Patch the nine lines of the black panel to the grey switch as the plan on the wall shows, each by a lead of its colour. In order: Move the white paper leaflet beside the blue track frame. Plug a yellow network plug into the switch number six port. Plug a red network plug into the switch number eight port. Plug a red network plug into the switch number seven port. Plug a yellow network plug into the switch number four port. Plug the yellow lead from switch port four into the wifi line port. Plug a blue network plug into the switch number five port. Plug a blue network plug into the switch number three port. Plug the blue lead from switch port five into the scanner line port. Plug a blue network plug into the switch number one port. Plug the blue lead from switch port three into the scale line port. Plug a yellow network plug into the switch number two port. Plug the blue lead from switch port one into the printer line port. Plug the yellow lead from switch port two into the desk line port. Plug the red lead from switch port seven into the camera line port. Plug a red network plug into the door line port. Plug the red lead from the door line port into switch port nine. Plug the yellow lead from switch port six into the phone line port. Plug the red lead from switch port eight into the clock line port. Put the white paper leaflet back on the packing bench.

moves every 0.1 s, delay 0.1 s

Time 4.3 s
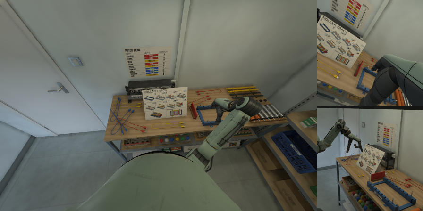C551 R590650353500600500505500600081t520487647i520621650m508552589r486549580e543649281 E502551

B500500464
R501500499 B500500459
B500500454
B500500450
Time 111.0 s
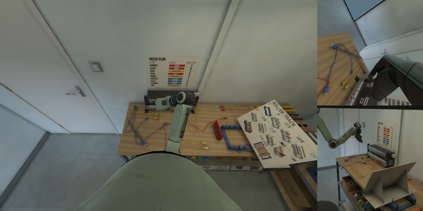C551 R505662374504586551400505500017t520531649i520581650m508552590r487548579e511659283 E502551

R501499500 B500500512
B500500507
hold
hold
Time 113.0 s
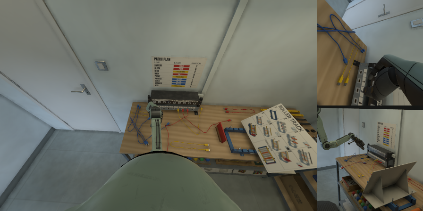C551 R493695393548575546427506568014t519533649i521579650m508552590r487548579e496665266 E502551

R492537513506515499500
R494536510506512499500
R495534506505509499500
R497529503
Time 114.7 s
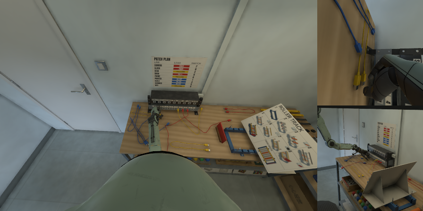C551 R503730408561570538446501584015t519532649i520579650m508552590r487548579e494661280 E502551

R497507498500502500500
R494502497500505500500t500501500
R492500495500509500500
R492500494500511500500
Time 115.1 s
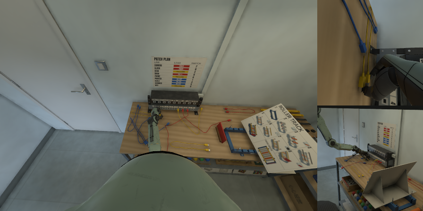C551 R502733407562570536449500586014t520533649i520580650m508552590r487548579e493660282 E502551

R492500493500513500500i500499500
R493500492500514500500
R496500493500514500500
R498499495500513500500
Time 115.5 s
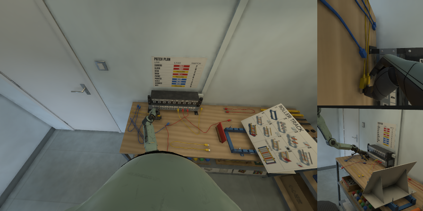C551 R500733404568570524466500594014t519533649i520579650m508552590r487548579e490659284 E502551

R498499496500509500500
R498500497500506500500
hold
R500500500500501499500
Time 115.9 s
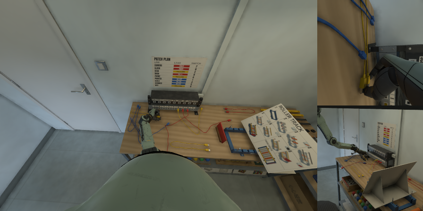C551 R499733401570570514481500598014t519533649i521579650m508552590r487548579e487657287 E502551

hold
hold
R500500499
R500500499500501501500t500502500i500498500
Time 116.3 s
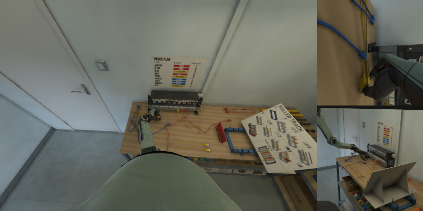C551 R499733402571569513482500598014t519533649i521579650m508552590r487548579e486656288 E502551

R500500501500505501500t501504499i501495499m500500499
R499500502500510500500t501510498i501489498m500500497r500500497
R498500504500513501500t501501500i499500500m499500500r500500501
R497500504500515501500t500498501i499504501m500500501r500500501
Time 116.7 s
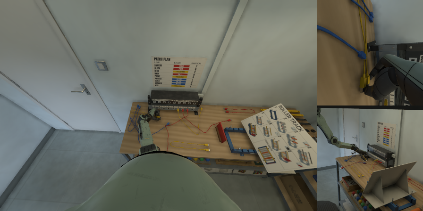C551 R499733402571570508489500599007t520537648i521573649m508552588r487548579e484654292 E502551

R498500503499514501500t500496501i499506501
R499500502499511501500
R499500502500509501500i500501500
R499500502500507500500
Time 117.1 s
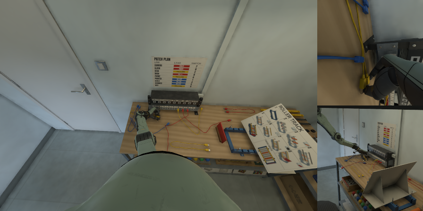C551 R498733402570571494509500600011t519535649i520577650m508553589r487548580e479644305 E502551

R499500501500504500500t501500500e489465533
R499499499e492473524
R500499499499501501500e497486511
Re499497503
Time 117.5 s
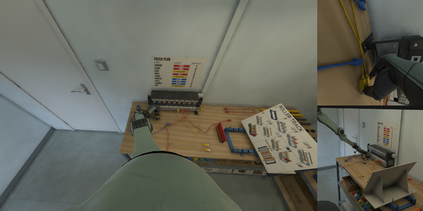C551 R498733402570571489516499599012t519534649i521577650m508553589r487548580e475631318 E502551

Rt501501500
Rt500501500
R500500500
hold
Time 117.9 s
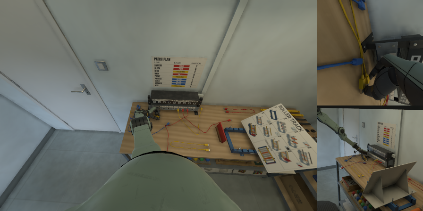C551 R498733402569571488517500599011t520535649i521577650m508553589r487548580e474630319 E502551

hold
hold
hold
Re499498502
Re498494506
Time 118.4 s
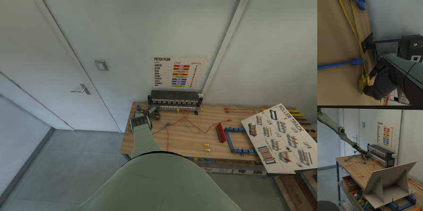C551 R498733402569571488517500599011t519535649i521577650m508553589r487548580e474629319 E502551

Re497494507
Re498497505
R500500500e498500503
Re499501501
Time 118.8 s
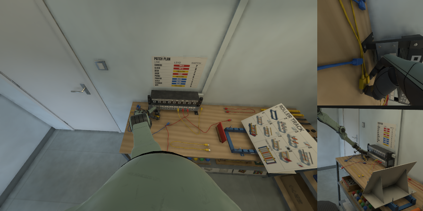C551 R498733402569571488517500599011t519535649i521577650m508553589r487548580e474626321 E502551

Re500502500
Re500502499
R500500500e499501501
Re499501501
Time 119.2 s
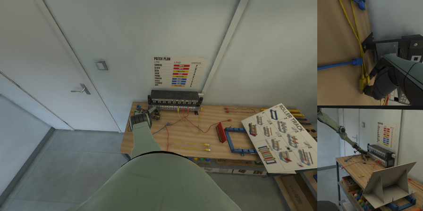C551 R498733402569571488517500599011t519535649i521577650m508553589r487548580e474627321 E502551

Re499501500
Re499501500
R499500501500501501500
R497501502501502504500
R497501502502502505500
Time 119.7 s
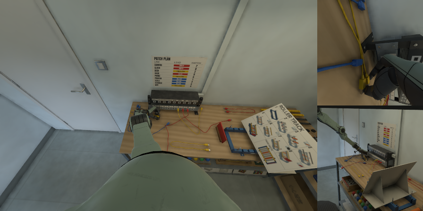C551 R497733403568572488518500598011t519535649i521577650m508553589r487548580e474627321 E502551

hold
hold
Rt501500500
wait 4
R500502501
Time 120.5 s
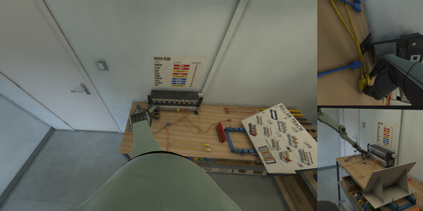C551 R497733403565575488519499598011t519535649i521577650m508553589r487548580e474625323 E502551

hold
R500502501
R500503502t502501499
Re505520485
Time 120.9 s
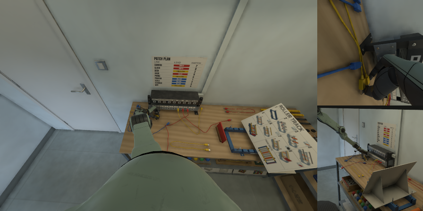C551 R496733404565575488519499598011t519535649i521576650m508553589r487548580e474627321 E502551

Ri500502500e505518485
R500502500499499500500
Rt501499500
R501501499500499501500t501505499i501495499m500500499r500500499
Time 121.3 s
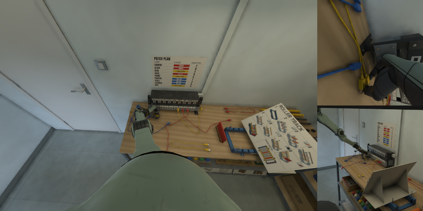C551 R496732404565575488519500598010t520535648i521576649m508553589r487548580e476634316 E502551

R501500498500499501500t501512497i502488497m500500496r500500496
R501499496t501519495i503481494
R501498496500499500500t501514496i502486495m500500496r500500496
Rt501506499i501494499m500500496r500500497
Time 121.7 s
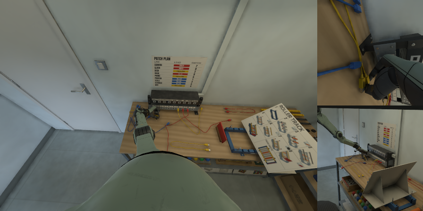C551 R496732403565575489517500598002t520541647i522571648m508553586r487548576e478640310 E502551

R500499499500499500500t501498501i500502501m500500496r500500497
Rm500500496r500501497
Rm500500497
Rt500501500i500499500m500500499r500501499
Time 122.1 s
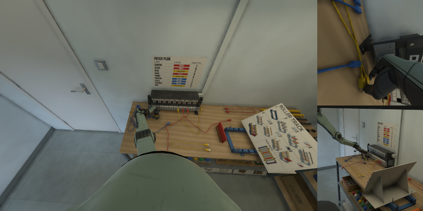C551 R497732403565575490516500599005t520538648i522573649m508553581r487549572e479643306 E502551

Rt499500500i500499500m500500502r500500501
Rm500500503r500500502
R500500500500500501500i499500500m500500502
R499501500500500503500t501500500i499500500m500500499r500500499
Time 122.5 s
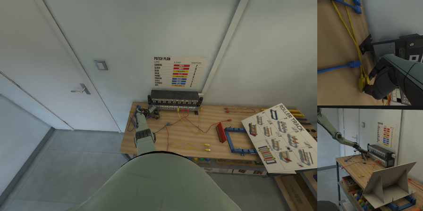C551 R497732403565575490516500599006t519538648i522573650m508553582r487549573e479643306 E502551

R498502500500500504500t501500500i500501500m500500498
Rt501499500m500500498
R500501500t501498500i500501500
Rt500499501m500500506r500499506
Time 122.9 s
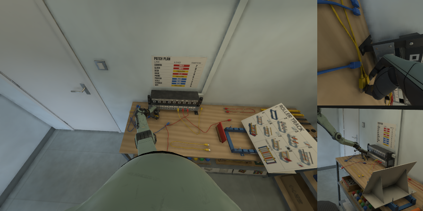C551 R496732403562578490516500599006t519538648i521574650m508553580r487549572e480644306 E502551

Rt500503501i500498501m499500509r500499508
hold
Rt500505500i500496500
Rt501504499m500500501
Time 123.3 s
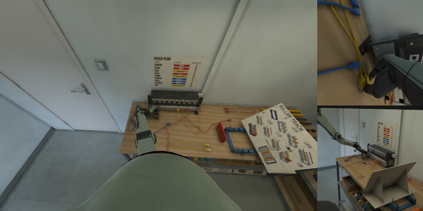C551 R496732403562578490516500599005t519539649i521572651m508553589r487548579e480644306 E502551

Rt501508497i501492497m500500498r500500498
Rt502512496i502488496m500500496r500500496
Rt502513496i502487495
Rm500500496r500500496
